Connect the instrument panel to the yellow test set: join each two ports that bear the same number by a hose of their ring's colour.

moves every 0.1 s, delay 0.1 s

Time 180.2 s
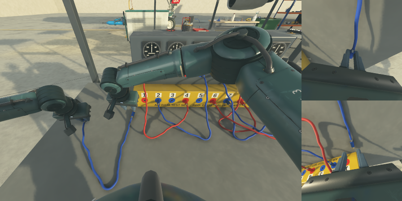C540 R476597345507591541401501515031e540522305 L424601336493590543402501482014e372543263 E500540

hold
hold
hold
hold
R500509505500499500500
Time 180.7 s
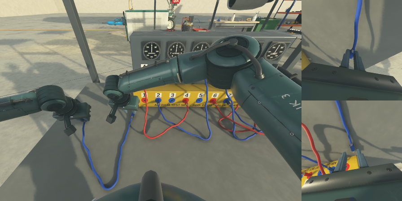C540 R476600346507591541401501515031e540523305 L424601336493590543402501482014e372543263 E500540

R501519509500498501500
R501524510
R501521510
R500518509501499500500
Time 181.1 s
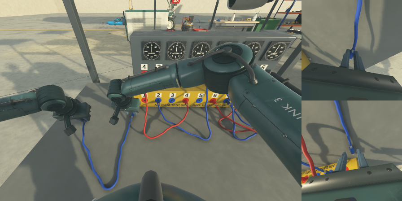C540 R476607349505591541401500513031e540529306 L424601336493590543402501482014e372543263 E500540

R500516507
R501510504
hold
hold
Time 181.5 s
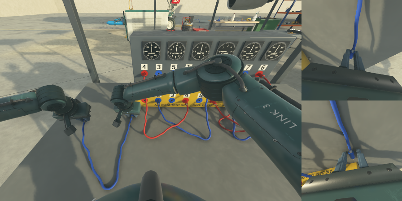C540 R476612351505591542401500512031e539532306 L424601336493590543402501482014e372543263 E500540

R500501501500500500469
hold
hold
R500501500
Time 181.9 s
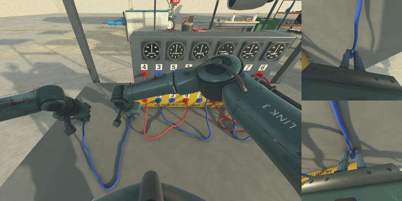C540 R476612352505591542401500512015e539532306 L424601336493590543402501482014e372543263 E500540

hold
hold
hold
hold
R500484498e501488499
